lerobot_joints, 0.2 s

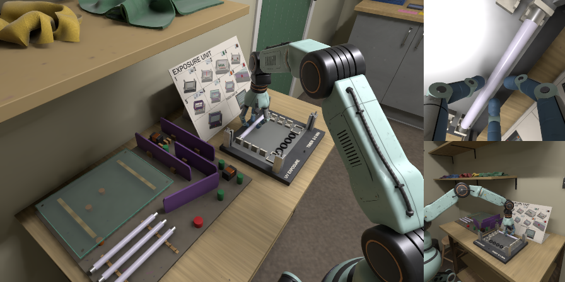R joints 36 41 68 9 63 -39, 485 -360 51, 1 2 -100, 100 -1 1, 32, tips 0 -24 147, 20 12 146, -21 12 147. Torso joints 171. Base. Camera 116 413 690, 44 -61 -66, -80 -60 2
{"j1.pos": 36.3, "j2.pos": 41.0, "j3.pos": 67.7, "j4.pos": 8.5, "j5.pos": 62.7, "j6.pos": -39.4, "grip.pos": 22, "thumb_x.pos": 0.0, "thumb_y.pos": -24.0, "thumb_z.pos": 146.6, "index_x.pos": 20.4, "index_y.pos": 11.9, "index_z.pos": 146.3, "middle_x.pos": -21.0, "middle_y.pos": 12.1, "middle_z.pos": 146.6, "t1.pos": 171.0, "forward.pos": 0.0, "left.pos": 0.0, "turn_left.pos": 0.0}

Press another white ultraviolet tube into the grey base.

{"j1.pos": 36.3, "j2.pos": 41.0, "j3.pos": 67.6, "j4.pos": 8.5, "j5.pos": 62.8, "j6.pos": -39.4, "grip.pos": 22, "thumb_x.pos": 0.0, "thumb_y.pos": -23.7, "thumb_z.pos": 146.8, "index_x.pos": 20.7, "index_y.pos": 12.1, "index_z.pos": 146.4, "middle_x.pos": -21.0, "middle_y.pos": 11.7, "middle_z.pos": 146.5, "t1.pos": 171.0, "forward.pos": -0.1, "left.pos": 0.0, "turn_left.pos": 0.0}
